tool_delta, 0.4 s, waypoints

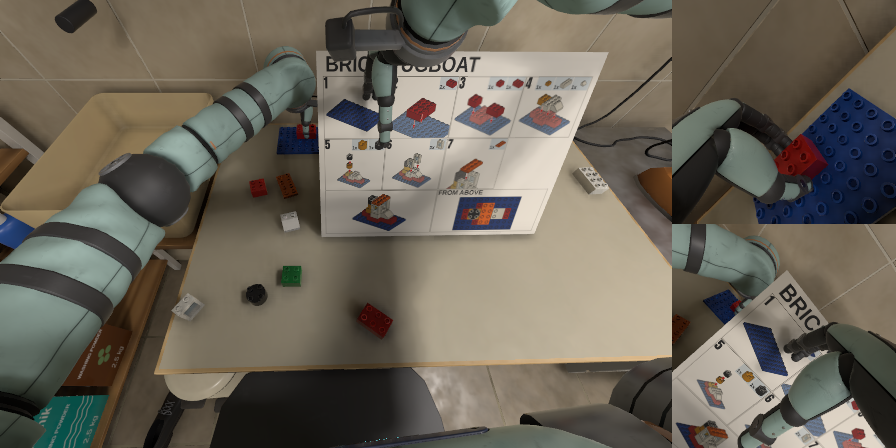R 57 204 302, 0 100 0, -11 0 99, 81, tips 13 -10 103, 18 89 104, 3 90 105. L -66 411 547, 1 100 1, 4 1 -100, 30, tips 12 -15 104, 16 -58 105, 3 -58 105. Base. Camera 1334, 1 84 54, 100 -2 0

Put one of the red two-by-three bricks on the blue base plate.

R500499500500500500500 L500500497500500500513t500504499i501491500m500492500
